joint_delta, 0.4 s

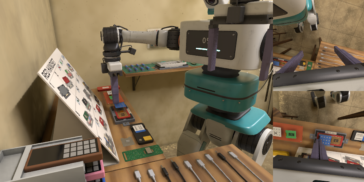R joints 97 53 -90 112 -84 94 -99, 421 -233 47, 0 0 -100, 39 92 0, 1. L joints 133 48 -91 121 131 -101 77, 293 179 219, 0 0 -100, 0 100 0, 128. Torso joints 284. Base. Camera 819 423 358, -58 -74 -34, -78 62 -4

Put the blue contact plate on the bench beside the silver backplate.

R509468488478504492508499 L499501500500499500499500 B500500500
